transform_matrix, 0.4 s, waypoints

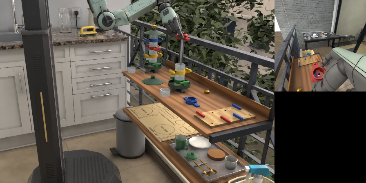R 612 -77 313, 50 -22 -84, -41 -91 0, 32, tips 19 21 148, 19 91 150, 8 54 76, -13 51 67. Base. Camera 78 -1511 570, 19 91 -36, 98 -20 1
matrix: 0.766 -0.410 0.496 0.612 -0.344 -0.912 -0.223 -0.077 0.543 0.001 -0.839 0.313; gripper: 0.032; thumb: 0.019 0.021 0.148; index: 0.019 0.091 0.150; middle: 0.008 0.054 0.076; ring: -0.013 0.051 0.067
base: 0.000 0.000 0.000

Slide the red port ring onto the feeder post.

matrix: 0.766 -0.409 0.496 0.612 -0.343 -0.912 -0.222 -0.077 0.543 0.000 -0.840 0.232; gripper: 0.018; thumb: 0.021 0.041 0.145; index: 0.023 0.070 0.146
